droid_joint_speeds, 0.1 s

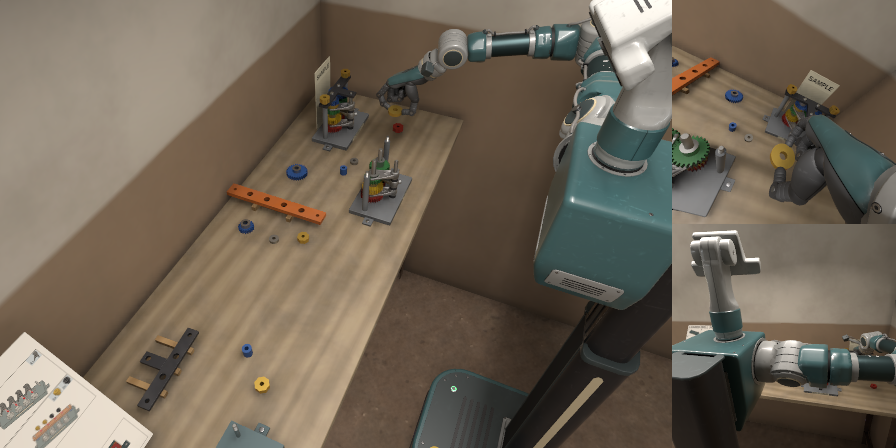R joints 35 91 -45 105 81 -42 29, 501 -412 153, 4 19 -98, 99 -12 2, 20, tips 17 22 107, 17 70 108, 6 45 63, -10 43 56, -22 42 51. Torso joints 750. Base. Camera 205 663 924, 27 -62 -74, -92 -40 0

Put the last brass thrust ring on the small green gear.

[0.14, -0.24, 0.18, 0.19, 0.58, -0.42, -1.08, 0.95, 0.000, 0.000, 0.000, 0.000, 0.000, 0.000, 0.000, 0.000, 0.000, 0.000, 0.000, 0.000, 0.000, 0.000, 0.000, 0.000, 0.000, 0.000, 0.00]
